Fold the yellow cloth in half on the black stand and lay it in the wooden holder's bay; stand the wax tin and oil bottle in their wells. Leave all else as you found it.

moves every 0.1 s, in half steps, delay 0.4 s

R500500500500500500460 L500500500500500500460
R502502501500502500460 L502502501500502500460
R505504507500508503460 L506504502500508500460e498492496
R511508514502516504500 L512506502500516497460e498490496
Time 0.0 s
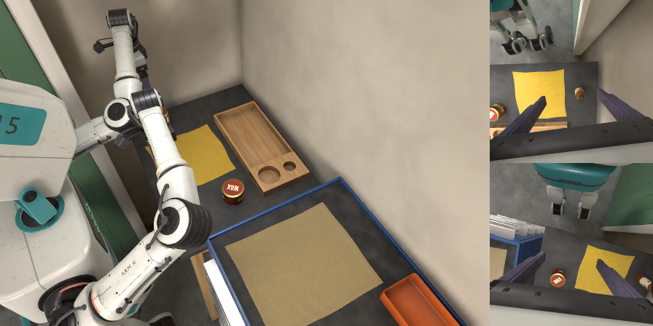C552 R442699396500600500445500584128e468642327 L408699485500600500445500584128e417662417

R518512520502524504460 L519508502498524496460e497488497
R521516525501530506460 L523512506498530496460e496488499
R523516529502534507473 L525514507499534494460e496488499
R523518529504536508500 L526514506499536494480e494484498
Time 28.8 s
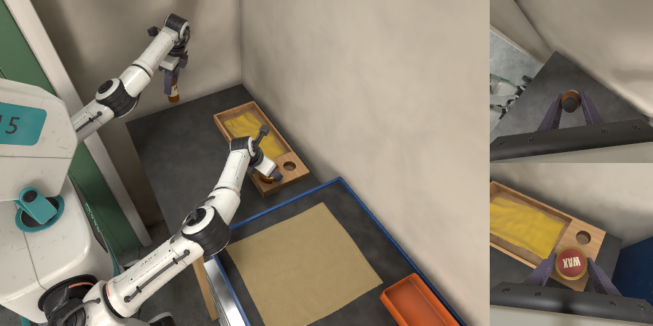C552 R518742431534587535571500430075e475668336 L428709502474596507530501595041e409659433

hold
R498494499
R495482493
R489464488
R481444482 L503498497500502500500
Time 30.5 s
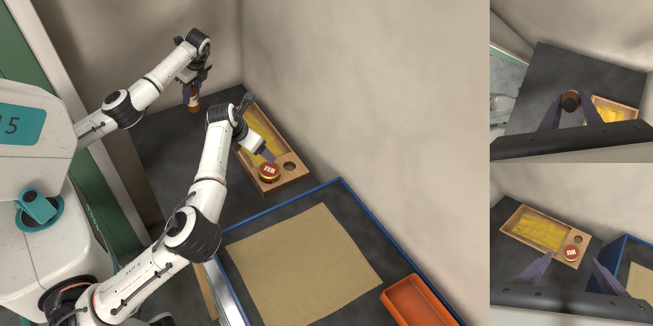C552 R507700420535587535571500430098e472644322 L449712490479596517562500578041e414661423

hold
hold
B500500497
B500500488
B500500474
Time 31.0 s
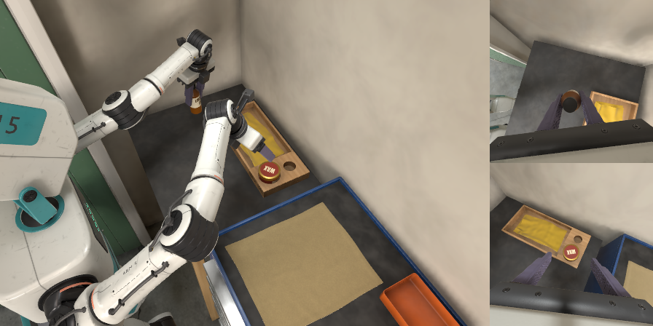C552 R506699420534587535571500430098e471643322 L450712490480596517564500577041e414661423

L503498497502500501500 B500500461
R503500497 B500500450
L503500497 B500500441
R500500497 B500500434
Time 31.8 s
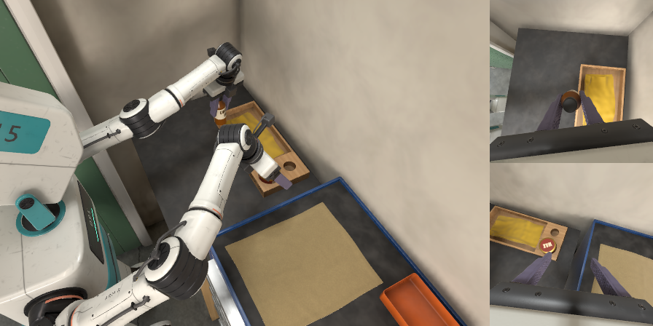C552 R519699393540587528557500418098e467643306 L477712472482596520577500564041e428661415

B500500435
L500500503 B500500443
B500500453
R499498502 B500500464
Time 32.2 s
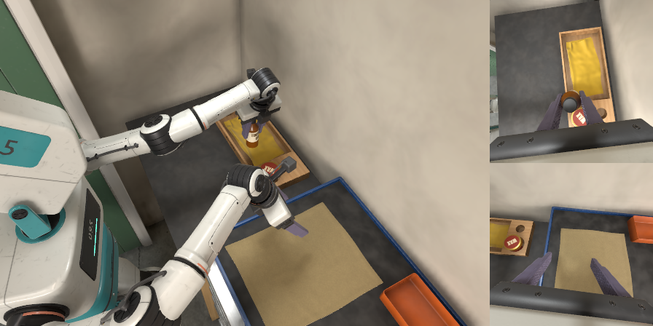C552 R528699358546587518536500407098e458643285 L504712444487596524589500545041e443661400

L499498502 B500500477
R500500503 L497498503 B500500490
R501500506500498500500
hold
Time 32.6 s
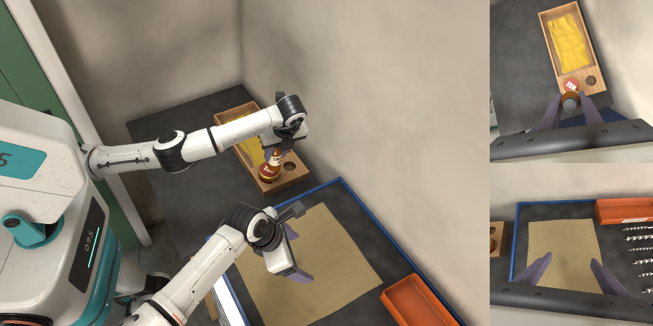C552 R529699331548587510520501402098e447643270 L520712421492596526596500530041e453662386

hold
hold
hold
hold
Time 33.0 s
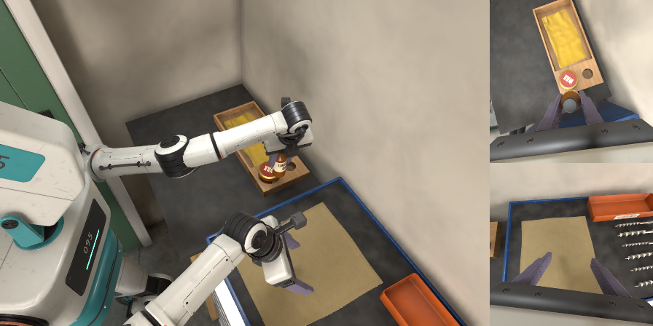C552 R529699327548587509518501402098e444643267 L522712417493596526596500527041e455661382

L502502504500506500500
L507504511500512500500
L512508520500520500500
L517512527500530500500
L519514531500534500500
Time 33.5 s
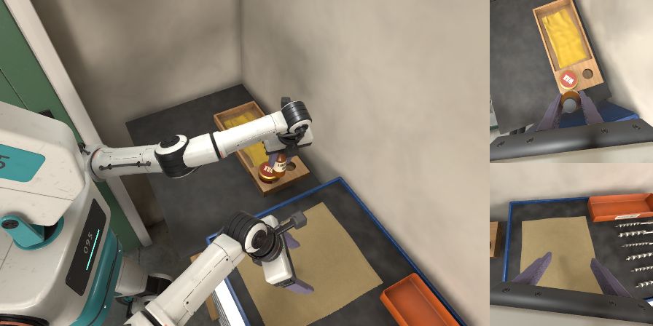C552 R529699327548587509518501402098e444643267 L522712417493596526596500526041e455661382

L519514534501536498500
L519514534501538498500
L520512532500538500500
L520512532500536500500
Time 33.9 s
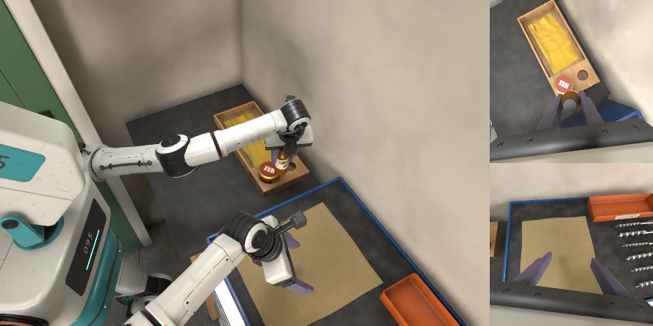C552 R529699327548587509518501402098e444643267 L525714421497596527600501508041e456662383

L520516532498536499500
L519516531498538499500
L519514531501536498500
L520514529501534498500
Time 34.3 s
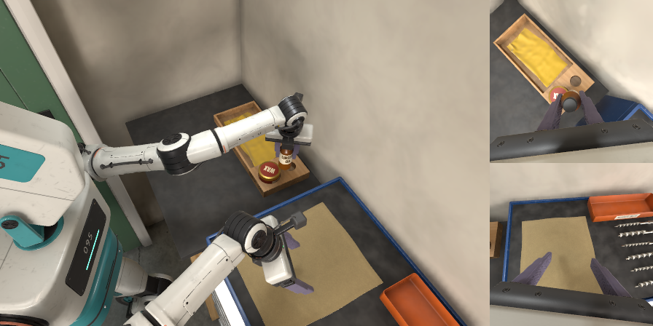C552 R529699327548587509518501402098e444643267 L529717429505596526598501480041e456662385

L517518524500530500500
L509528518500520500500
L505538509500510500500
L503536503
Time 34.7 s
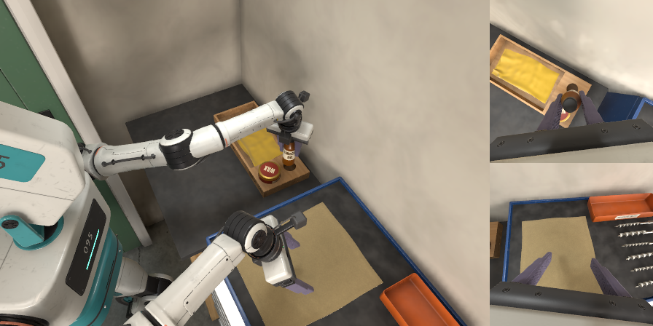C552 R529699327548587509518501402098e444643267 L534721436512596524589500454041e457662389

L500528500
L498514499
L498504499
hold
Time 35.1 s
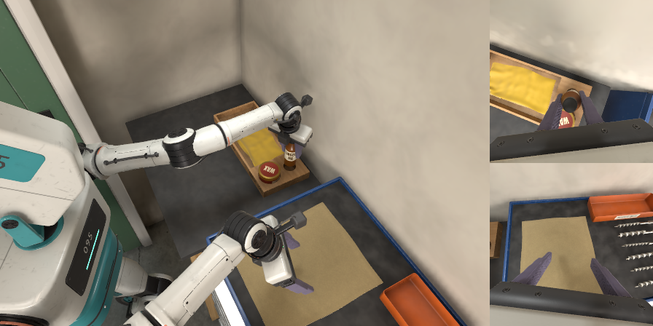C552 R529699327548587509518501402098e444643267 L536728439515597522582500442041e458665392

hold
L502502501
L502506501
L500510503
L502510501
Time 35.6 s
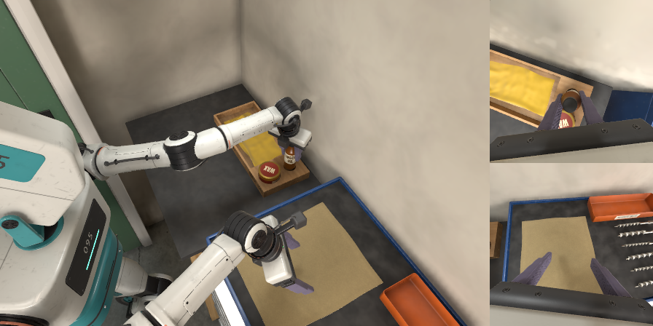C552 R529699327548587509518501402098e444643267 L535731439515596522582500443041e458666391

L502510501
L502510501
L500510500
L500510500
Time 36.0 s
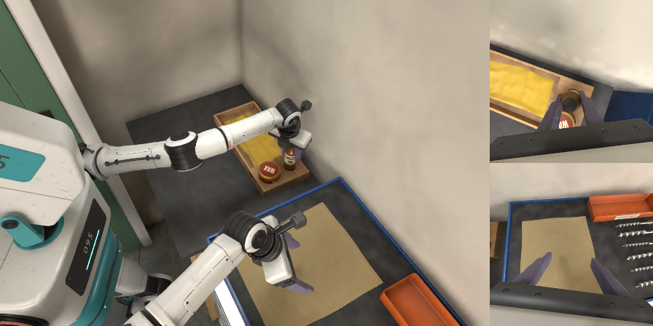C552 R529699327548587509518501402098e444643267 L536732439515596522582500443041e458667391

L498510499
L498510499
L500510500
L500510500
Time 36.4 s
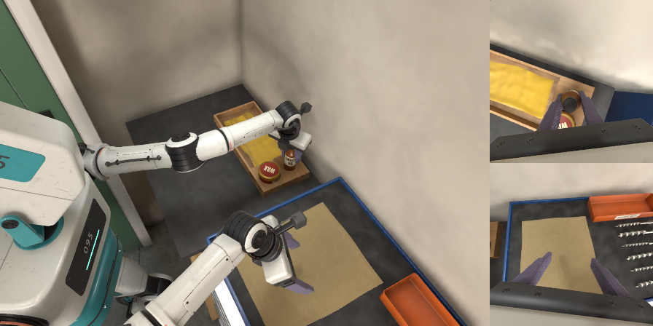C552 R529699327548587509518501402098e444643267 L536735439515596522582500443041e459668391

L500510500
L501510498
L500510500
L500508500
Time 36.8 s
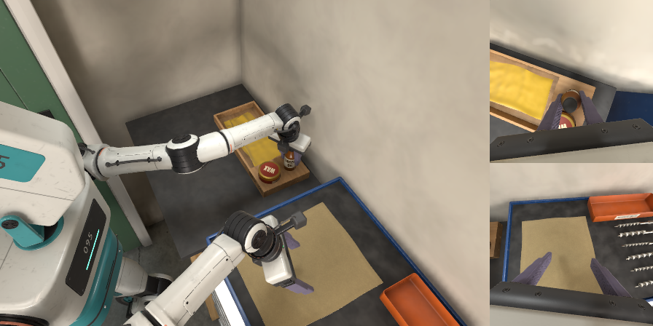C552 R529699327548587509518501402098e444643267 L536737439515596522582500443041e459669391

L500504500
hold
hold
L500504500500500500522
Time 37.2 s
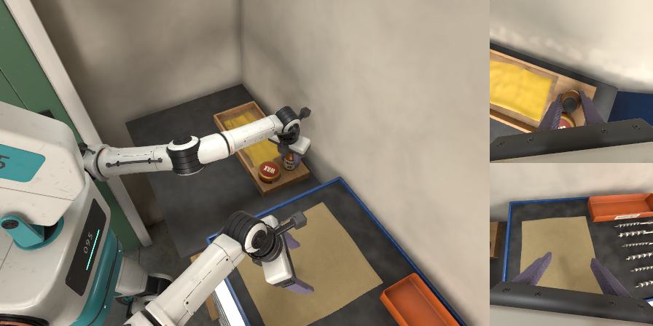C552 R529699327548587509518501402098e444643267 L536740440515596522582500443041e459670390

hold
hold
hold
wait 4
L500496500
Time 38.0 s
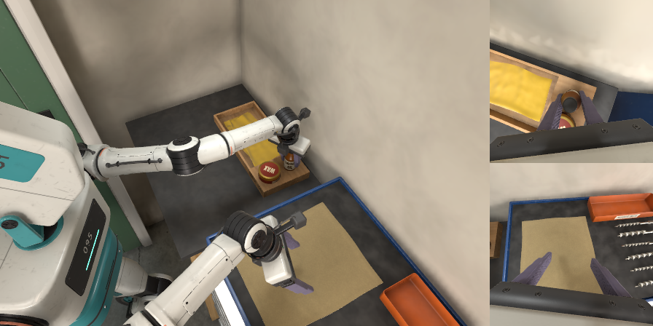C552 R529699327548587509518501402098e444643267 L536740439515596522582500443041e459670390

L497486497
L495470493
L493448489
L490430487e486456491
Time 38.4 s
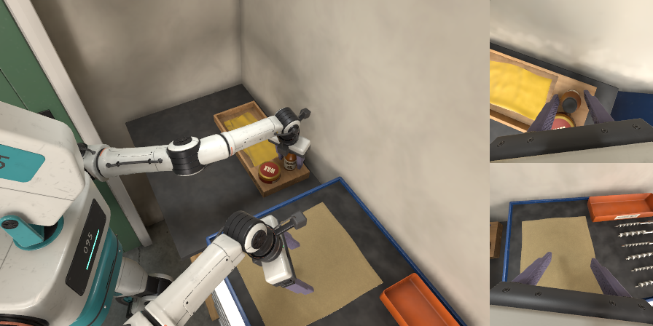C552 R529699327548587509518501402098e444643267 L536740439515596522582500443063e459671390

L490420484e485456493
L488416483e487462494
L489414486e486462501
L492410488
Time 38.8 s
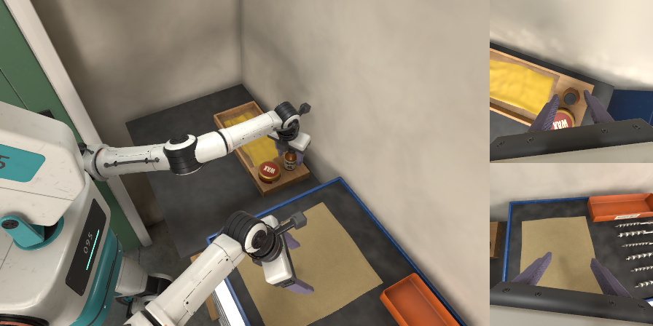C552 R529699327548587509518501402098e444643267 L535732438515596522582500443063e458667388

L492414491
L494426492
L495448493
L497470497
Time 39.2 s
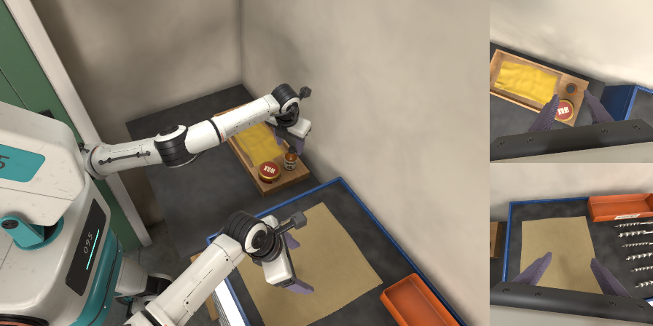C552 R529699327548587509518501402098e444643267 L532713434515596522582500442063e455658387

L498486499
hold
hold
hold
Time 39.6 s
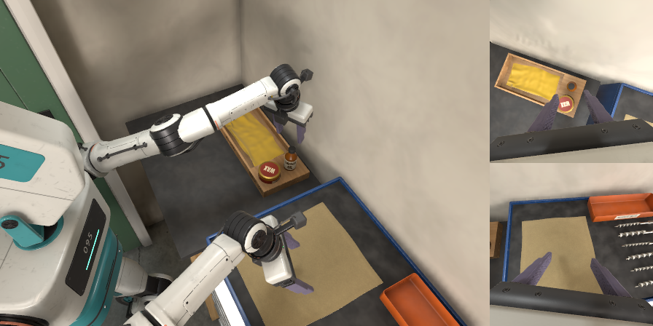C552 R529699327548587509518501402098e444643267 L531698433515596522582500443063e453653391

hold
hold
hold
hold
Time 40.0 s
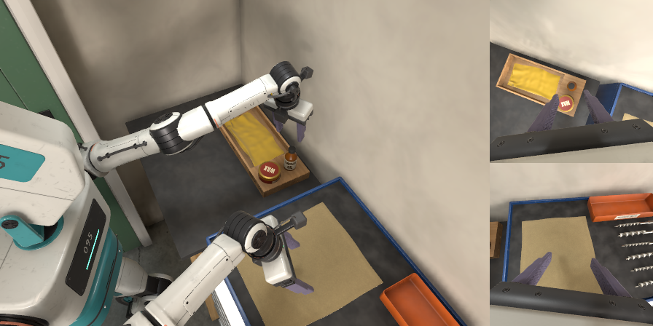C552 R529699327548587509518501402098e444643267 L531697433515596522582500443063e453652392

hold
hold
hold
hold
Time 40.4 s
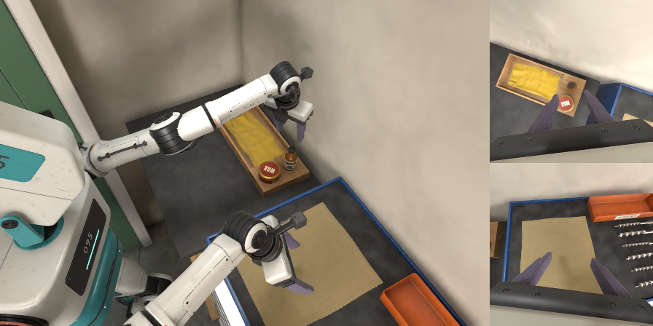C552 R529699327548587509518501402098e444643267 L531697433515596522582500443063e453652392

hold
hold
hold
hold
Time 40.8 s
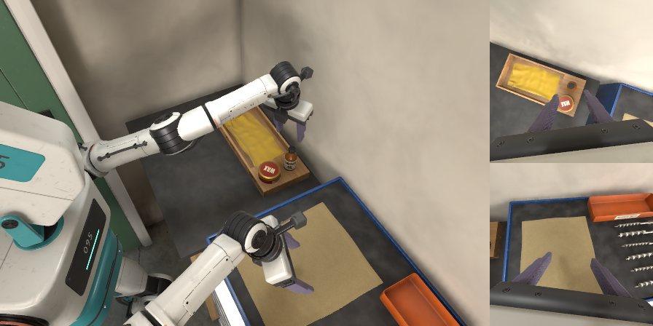C552 R529699327548587509518501402098e444643267 L531697433515596522582500443063e453652392

done
